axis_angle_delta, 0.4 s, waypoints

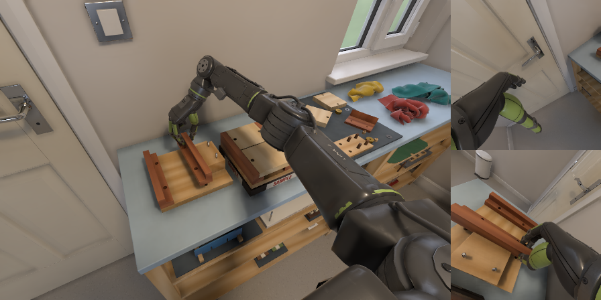R 606 -152 85, -6 2 -100, -1 100 2, 13, tips 15 32 124, 26 60 125, 5 60 125, -10 43 56, -22 42 51. L 479 331 317, 0 -1 -100, -100 0 0, 96, tips 15 12 123, 21 -106 124, 4 -106 125, -13 -107 122, -28 -104 102. Base. Camera 97 -36 512, 65 -33 -69, -45 -89 0

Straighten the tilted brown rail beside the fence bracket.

right position: 0.0 0.0 -0.6; rotation: 0.05 1.00 0.03 0.8; gripper: 0.0; thumb: 0.5 3.3 -1.5; index: -0.5 -1.8 -0.8; middle: 0.0 -1.4 -0.7; ring: 0.0 0.0 0.0; little: 0.0 0.0 0.0
left position: 0.0 0.0 0.0; thumb: 0.0 -0.1 0.0
base: 0.0 0.0 0.0
